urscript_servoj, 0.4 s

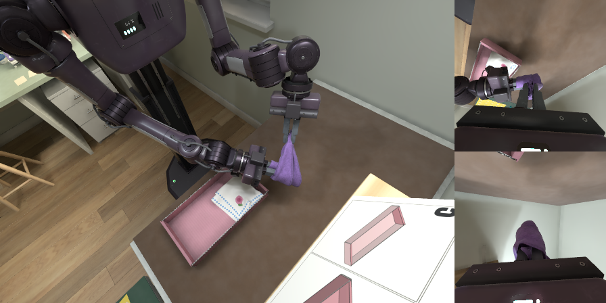R joints -6 -8 -16 86 -14 -7 163, 567 54 171, 83 52 -21, -55 83 -10, 4. L joints 17 -3 -17 103 59 -109 83, 523 105 252, 24 -34 -91, 86 52 3, 8. Torso joints 825. Base. Camera 696 -196 736, -46 28 -84, 68 72 -14
servoj([-0.0987, -0.1395, -0.2876, 1.4998, -0.2398, -0.1293, 2.8516]) # right
rq_move(246) # right
servoj([0.2944, -0.0595, -0.2882, 1.8016, 1.0361, -1.9074, 1.4470]) # left
rq_move(237) # left
set_torso([0.825])
set_base([0.000, 0.000, 0.0000])

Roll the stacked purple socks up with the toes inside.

servoj([-0.0886, -0.1424, -0.2763, 1.5562, -0.2522, -0.1937, 2.8698]) # right
rq_move(255) # right
servoj([0.2737, -0.0854, -0.2568, 1.8019, 1.0676, -1.8920, 1.3828]) # left
rq_move(239) # left
set_base([0.000, 0.000, -0.0003])
